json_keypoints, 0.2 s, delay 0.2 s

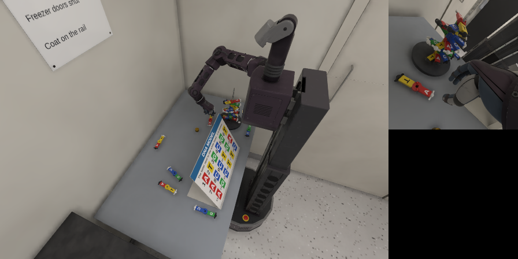R 359 -172 884, 0 0 -100, -99 -10 0, 30, tips 13 18 104, 20 61 105, 5 61 105, -8 33 55, -18 32 50. Base. Camera 72 670 1752, 28 -59 -76, -92 -39 -5
{"arm": {"points": [359.6, -172.2, 1004.0, 384.5, -169.3, 883.9, 334.3, -174.4, 884.0], "thumb": [12.7, 17.5, 104.5], "index": [19.7, 60.5, 105.2], "middle": [5.0, 60.6, 105.3], "ring": [-8.0, 33.4, 55.4], "little": [-18.3, 32.5, 49.6]}, "base": [0.0, 0.0, 0.000]}

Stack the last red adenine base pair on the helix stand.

{"arm": {"points": [357.4, -194.7, 943.5, 381.6, -190.0, 823.4, 332.2, -199.9, 823.6], "thumb": [12.9, 17.6, 104.5], "middle": [5.0, 61.5, 104.7], "ring": [-8.0, 33.3, 55.4], "little": [-18.1, 32.5, 49.7]}}
